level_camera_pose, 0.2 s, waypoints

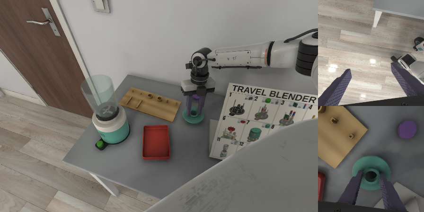R 162 554 444, 3 99 -16, 98 0 19, 42. L -426 394 24, 0 100 0, 100 0 -1, 100. Base. Head -30 49. Camera 1359, 0 76 66, 100 0 0
R540639361503599484598500519042 L393598256500600500600500499100 B500500500 E500500

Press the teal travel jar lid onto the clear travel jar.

R524618357503599483598500520032
